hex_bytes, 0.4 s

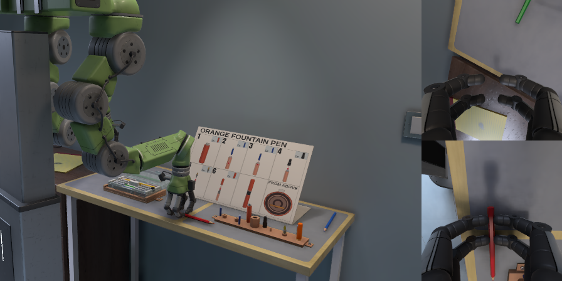R -81 595 1361, 1 100 0, 51 0 86, 5, tips 18 -11 130, 18 10 130, -18 10 130, -18 -11 130. L -429 496 1832, 7 95 29, -17 30 -94, 21, tips 18 19 131, 18 -18 130, -18 -18 131, -18 18 130. Base. Camera 598, 1 23 97, 100 -4 0

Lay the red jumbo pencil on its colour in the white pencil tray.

A418C26277DE84E81EFFF800800800800800800800800800800800800800800800800800800D5C800800800800800800800800800800800800800800800
